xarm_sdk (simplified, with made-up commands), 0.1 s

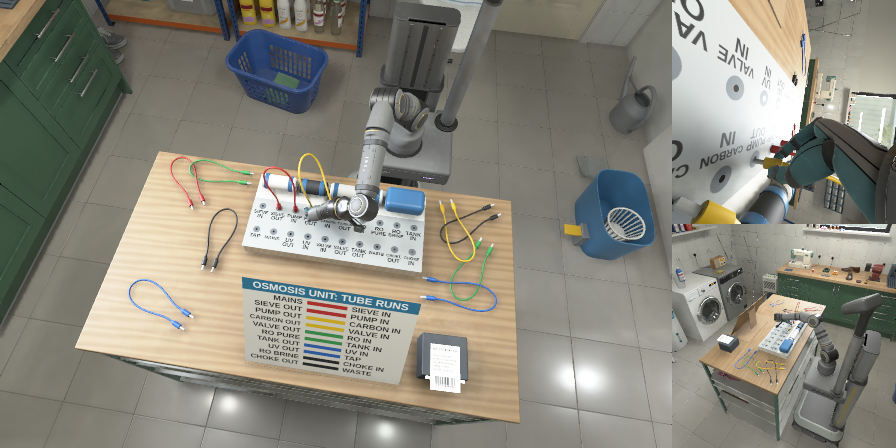R 469 -262 80, -60 -35 -72, 51 -86 0, 3, tips 12 28 105, 15 48 106, 6 38 53. Base. Camera 1065 -116 1191, -45 -5 -89, -16 99 2
arm.set_servo_cartesian([469.2, -262.1, 80.1, 179.7, 44.0, 30.2])
arm.set_gripper_position(28)
arm.move_thumb(11.9, 27.6, 104.9)
arm.move_index(14.6, 48.1, 106.3)
arm.move_middle(5.6, 37.6, 52.9)
base.move(0.0, 0.0, 0.0)

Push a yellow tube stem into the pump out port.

arm.set_servo_cartesian([468.1, -260.1, 77.9, 179.9, 43.9, 30.4])
arm.set_gripper_position(0)
arm.move_thumb(16.9, 49.6, 96.9)
arm.move_index(17.6, 26.1, 97.3)
arm.move_middle(5.6, 37.6, 52.8)
